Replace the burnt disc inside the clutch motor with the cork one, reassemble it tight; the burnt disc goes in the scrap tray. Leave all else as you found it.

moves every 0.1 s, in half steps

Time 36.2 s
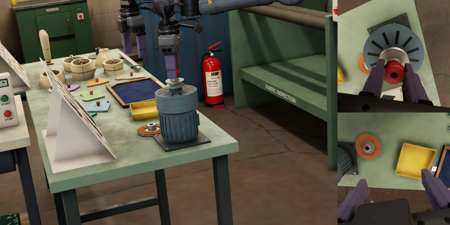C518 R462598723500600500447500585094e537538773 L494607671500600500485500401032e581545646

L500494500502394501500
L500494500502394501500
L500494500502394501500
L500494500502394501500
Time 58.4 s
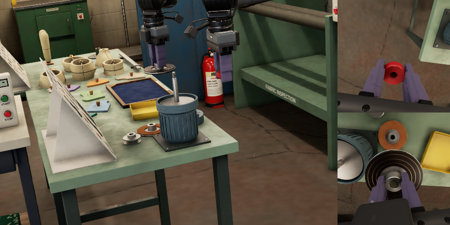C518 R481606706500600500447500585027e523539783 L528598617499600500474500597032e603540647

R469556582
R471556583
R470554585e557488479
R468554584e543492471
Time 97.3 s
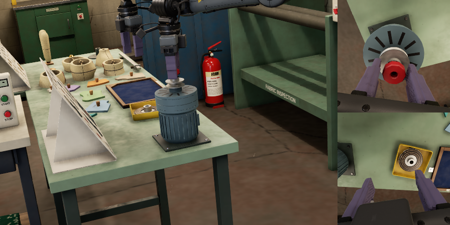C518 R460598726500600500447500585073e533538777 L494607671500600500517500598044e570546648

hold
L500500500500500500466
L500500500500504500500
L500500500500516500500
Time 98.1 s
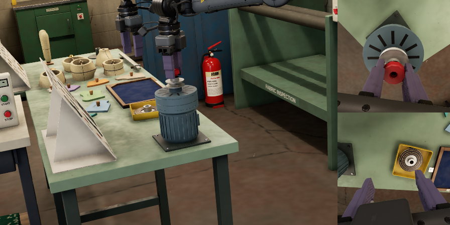C518 R461598725500600500447500585073e533538777 L494607671500600500561500579032e573546647

L500502500500606500500
L500502500499606502500
L500502500499608502500
L500502500499608502500
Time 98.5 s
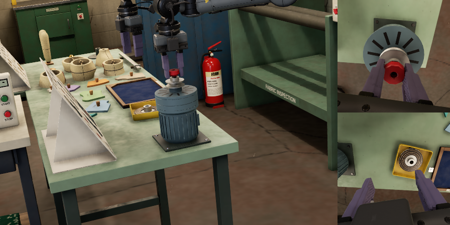C518 R460598725500600500447500585073e533538777 L494607671500600500600500509032e578545646

L500502500499606502500
L500502500499606502500
L500502500499606502500
L500502500499606502500
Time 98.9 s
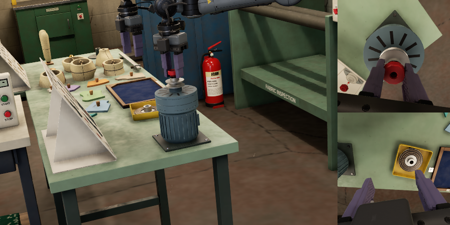C518 R460598725500600500447500585073e533538777 L494607671500600500574500433032e580545646

L500502500499606502500
L500502500502606501500
L500502500502606501500
L500502500501604503500
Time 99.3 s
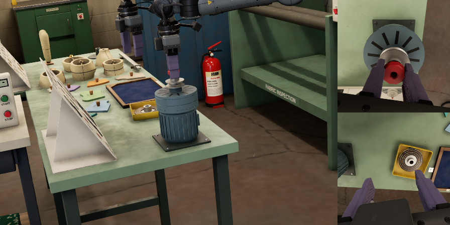C518 R460598726500600500447500585073e533538777 L494607671500600500501500400032e581545647

L500502500502604501500
L500502500500606500500
L500502500500606500500
L500502500502604501500
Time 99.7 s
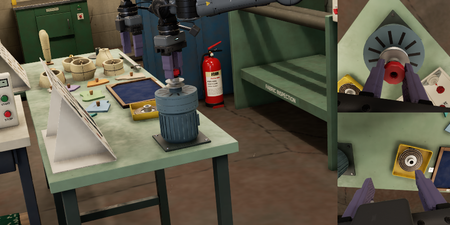C518 R460598726500600500447500585073e533538777 L494607672500600500428500430032e579545649

L500502500502606501500
L500502500500606500500
L500502500500604500500
L500502500500604500500
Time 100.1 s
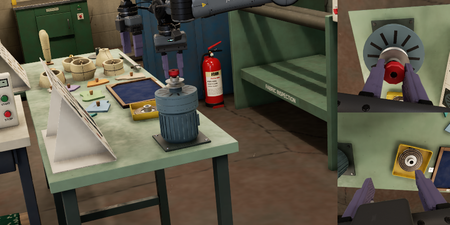C518 R460598726499600500447500585073e533538777 L494607672500600500400500505032e576546650

L500502500500606500500
L500502500500606500500
L500502500500606500500e484500503
L500502500500606500500e492500499
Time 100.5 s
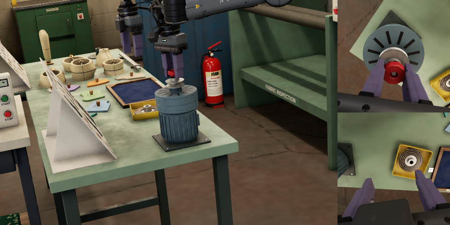C518 R460598725499600500447500585073e533538777 L494607672500600500435500576032e572546651

L500502500500606500500e497500497
L500502500500604500500e501500496
L500502500500598500500e501500496
L500502500500560500500
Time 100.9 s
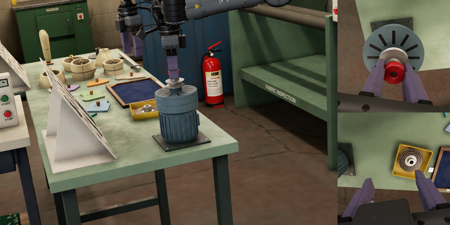C518 R460598726500600500447500585073e533538777 L494607671500600500510500600032e572546651

L500502500500520500500
hold
hold
L500500500500498500512
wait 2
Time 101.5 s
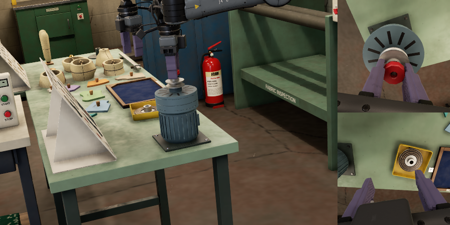C518 R460598726500600500447500585073e533538777 L494607671500600500519500598032e571546651

hold
hold
hold
L500500500500496500500
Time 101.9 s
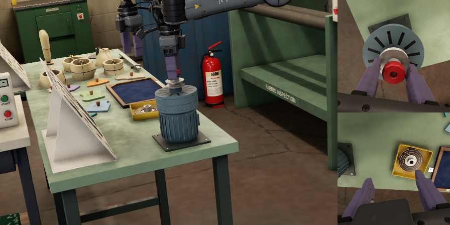C518 R460598726500600500447500585073e533538777 L494607671500600500518500598044e571546651

L500500500500484500500
L500500500500466500500
L500500500500434500500
L500500500500406500500
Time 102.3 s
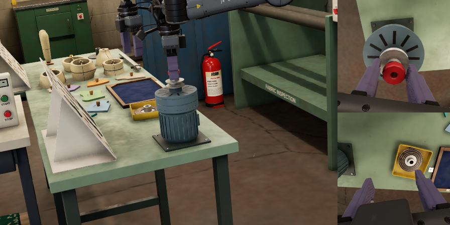C518 R460598726500600500447500585073e533538777 L494607671500600500489500599044e573546651

L500500500500396500500
L500500500500396500500
L500500500500396500500
L500500500499394502500
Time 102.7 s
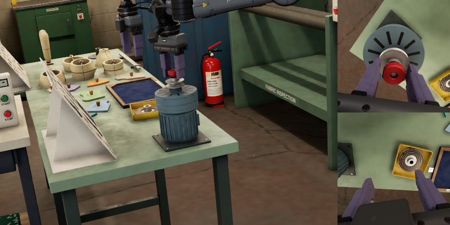C518 R460598726500600500447500585073e533538777 L494607671501600500420500561044e578546650

L500500500499394502500
L500500500500396500500
L499500502500396500500
L500500500500394500500
